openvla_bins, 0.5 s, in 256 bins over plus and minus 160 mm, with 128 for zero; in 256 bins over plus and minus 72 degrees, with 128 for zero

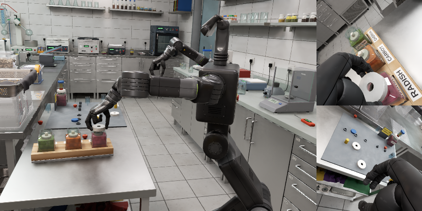R -4 -193 1780, -5 96 26, -100 -6 3, 30, tips 15 25 125, 24 69 126, 6 69 125, -10 40 66, -21 39 60. L -275 99 1311, -4 97 26, 97 -3 26, 51, tips 15 -14 124, 24 -80 125, 6 -80 125, -10 -40 60, -21 -40 54. Base. Camera 585, 5 -96 -26

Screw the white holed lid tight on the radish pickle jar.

128 128 127 128 128 128 80 128 128 128 128 128 128 128 128 128 128 128 128 128 128 128 129 129 128 124 212 151 96 128 128 128 128 128 128 128 128 128 128 127 125 128 127 126 128 128 128
